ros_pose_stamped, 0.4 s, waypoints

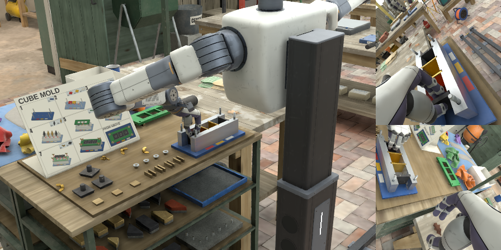R 397 -378 202, 0 0 -100, 74 67 0, 36, tips 15 22 124, 24 72 125, 6 73 125, -10 40 66, -21 39 60. L 409 -3 74, 0 -6 -100, -8 100 -6, 6, tips 15 -35 124, 24 -55 126, 7 -56 125, -10 -43 56, -22 -42 51. Base. Camera -837 1092 861, 69 -59 -41, -67 -75 -4
right_pose: {position: {x: 0.3966, y: -0.3776, z: 0.2018}, orientation: {x: -0.407, y: -0.913, z: 0.000, w: 0.002}}
right_gripper: {position: 0.0359}
right_thumb: {thumb_x: 0.0154, thumb_y: 0.0216, thumb_z: 0.1242}
right_index: {index_x: 0.0238, index_y: 0.0722, index_z: 0.1251}
right_middle: {middle_x: 0.0061, middle_y: 0.0728, middle_z: 0.1250}
right_ring: {ring_x: -0.0098, ring_y: 0.0401, ring_z: 0.0658}
right_little: {little_x: -0.0210, little_y: 0.0386, little_z: 0.0597}
left_pose: {position: {x: 0.4091, y: -0.0032, z: 0.0744}, orientation: {x: 0.038, y: -0.999, z: 0.031, w: 0.002}}
left_gripper: {position: 0.0057}
left_thumb: {thumb_x: 0.0152, thumb_y: -0.0346, thumb_z: 0.1244}
left_index: {index_x: 0.0240, index_y: -0.0548, index_z: 0.1262}
left_middle: {middle_x: 0.0067, middle_y: -0.0559, middle_z: 0.1253}
left_ring: {ring_x: -0.0099, ring_y: -0.0429, ring_z: 0.0560}
left_little: {little_x: -0.0217, little_y: -0.0417, little_z: 0.0512}
base: {forward: 0.0000, left: 0.0000, turn_left: 0.000}

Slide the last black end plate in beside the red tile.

right_pose: {position: {x: 0.4346, y: -0.3445, z: 0.1933}, orientation: {x: -0.441, y: -0.898, z: -0.008, w: 0.001}}
right_gripper: {position: 0.0336}
right_thumb: {thumb_x: 0.0145, thumb_y: 0.0225, thumb_z: 0.1241}
right_index: {index_x: 0.0238, index_y: 0.0702, index_z: 0.1251}
right_middle: {middle_x: 0.0061, middle_y: 0.0708, middle_z: 0.1250}
right_ring: {ring_x: -0.0103, ring_y: 0.0401, ring_z: 0.0661}
right_little: {little_x: -0.0210, little_y: 0.0396, little_z: 0.0597}
left_pose: {position: {x: 0.4092, y: -0.0033, z: 0.0738}, orientation: {x: 0.039, y: -0.999, z: 0.030, w: 0.002}}
left_gripper: {position: 0.0174}
left_thumb: {thumb_x: 0.0152, thumb_y: -0.0268, thumb_z: 0.1247}
left_index: {index_x: 0.0244, index_y: -0.0638, index_z: 0.1264}
left_middle: {middle_x: 0.0070, middle_y: -0.0639, middle_z: 0.1255}
left_ring: {ring_x: -0.0100, ring_y: -0.0425, ring_z: 0.0569}
left_little: {little_x: -0.0212, little_y: -0.0412, little_z: 0.0515}
base: {forward: 0.0000, left: 0.0002, turn_left: 0.000}
